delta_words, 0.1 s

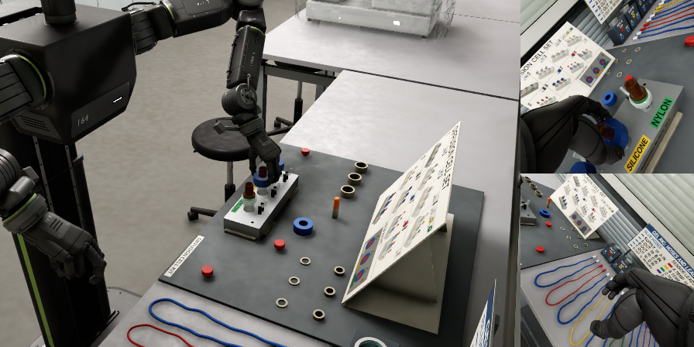R -274 576 598, 0 100 0, 99 0 -16, 42, tips 13 12 105, 20 66 105, 5 67 105, -8 33 55, -18 33 50. L 24 708 1091, -1 100 2, -74 -2 67, 40, tips 14 -13 105, 20 -65 105, 5 -65 105, -8 -33 49, -18 -33 44. Base. Camera 1602, 1 54 84, 100 -3 0

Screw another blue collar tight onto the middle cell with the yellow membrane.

R right 0 open 1t500501500i500500500m500500500r500500499l500500500 L left 1 down 1 away 2 cw 18 close 15t501477495i499512498m500512497r500499499l500499499 B500500500
